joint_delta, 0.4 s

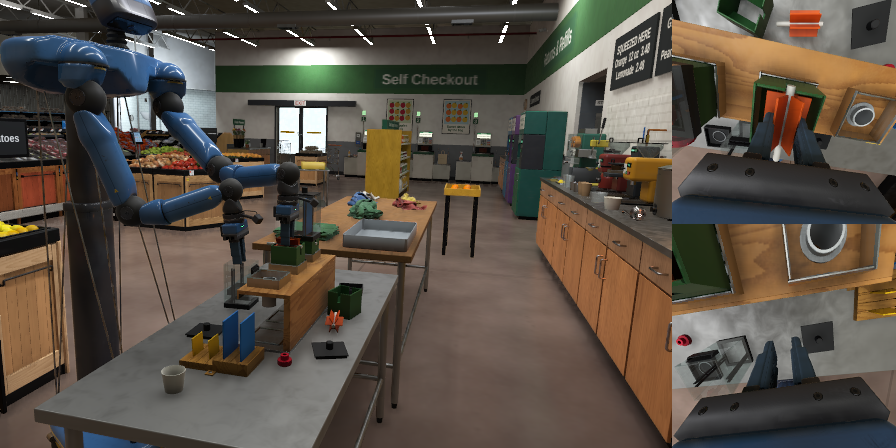R joints -15 14 96 1 -104 -168, 526 -93 227, 10 4 -99, 5 -100 -4, 23. L joints -20 47 51 0 -98 -159, 651 9 278, -1 0 -100, 2 -100 0, 30. Torso joints 773. Base. Camera 1231 -1535 634, -26 95 -18, 96 26 3

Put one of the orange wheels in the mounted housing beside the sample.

L500499497500505500470 B500500500
